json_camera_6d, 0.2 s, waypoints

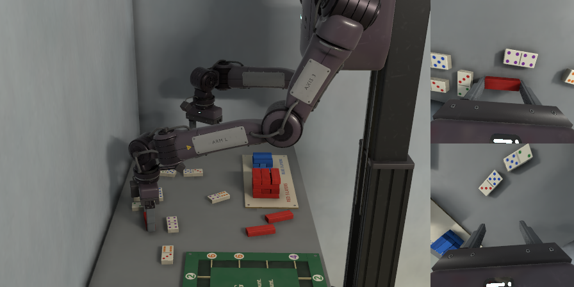R -36 -8 1808, 0 91 41, -83 -23 51, 75. L -176 201 1493, 0 91 42, 21 41 -89, 74. Base. Camera 813, 0 -91 -41
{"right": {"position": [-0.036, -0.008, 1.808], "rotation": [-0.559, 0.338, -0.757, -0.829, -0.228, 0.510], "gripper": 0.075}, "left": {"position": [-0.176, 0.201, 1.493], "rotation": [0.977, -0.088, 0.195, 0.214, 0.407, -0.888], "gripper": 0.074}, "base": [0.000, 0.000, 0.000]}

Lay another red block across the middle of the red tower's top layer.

{"right": {"position": [-0.035, -0.008, 1.808], "rotation": [-0.559, 0.339, -0.757, -0.829, -0.228, 0.510], "gripper": 0.075}, "left": {"position": [-0.176, 0.201, 1.493], "rotation": [0.977, -0.083, 0.198, 0.214, 0.408, -0.888], "gripper": 0.064}, "base": [0.000, 0.000, 0.000]}
